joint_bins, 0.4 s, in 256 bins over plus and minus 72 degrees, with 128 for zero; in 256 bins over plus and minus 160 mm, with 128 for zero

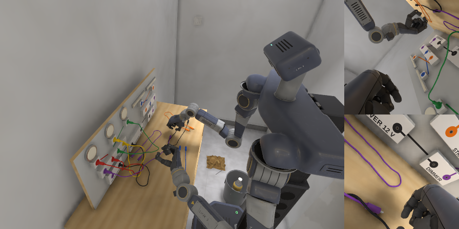R joints 46 9 -35 104 -1 -75 -2, 471 -317 40, -3 -13 -99, 98 -18 0, 6, tips 17 32 106, 18 62 107, 6 43 74, -10 41 66, -21 40 59. L joints 81 46 -117 110 -8 19 -49, 475 52 231, 93 -30 19, 31 95 0, 11, tips 18 -28 107, 17 -65 108, 6 -43 74, -10 -40 66, -21 -39 59. Torso joints 637. Base. Camera 302 626 878, 16 -79 -59, -98 -21 2

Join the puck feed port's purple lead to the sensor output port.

129 122 130 121 124 140 129 18 128 128 129 128 128 128 128 128 128 128 128 128 128 128 128 128 128 128 128 128 128 128 30 128 128 128 128 128 128 128 128 128 128 128 128 128 128 128 128 128 128 128
